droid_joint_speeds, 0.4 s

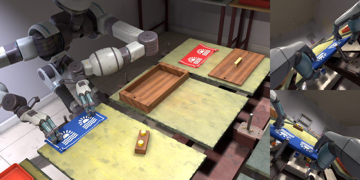R joints 132 114 -104 128 34 -19 51, 592 -565 6, 57 0 -82, 82 0 57, 48, tips 22 21 153, 29 93 155, 6 86 155. L joints 122 -1 -97 117 11 -92 95, 592 -347 6, 52 -24 -82, -74 35 -57, 45, tips 21 -24 153, 30 -90 155, 6 -89 154. Torso joints 269. Base. Camera 1456 -950 863, -54 60 -59, 77 63 -7

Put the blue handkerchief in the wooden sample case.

[-0.04, 0.03, 0.05, 0.02, 0.04, 0.01, -0.02, 0.73, 0.000, 0.015, 0.000, 0.002, -0.019, 0.000, 0.000, -0.019, 0.000, 0.00, -0.02, 0.02, 0.01, 0.02, -0.03, -0.01, 0.74, 0.000, -0.011, 0.000, 0.000, 0.018, 0.000, 0.000, 0.016, 0.000, 0.000, 0.000, 0.000, 0.000]
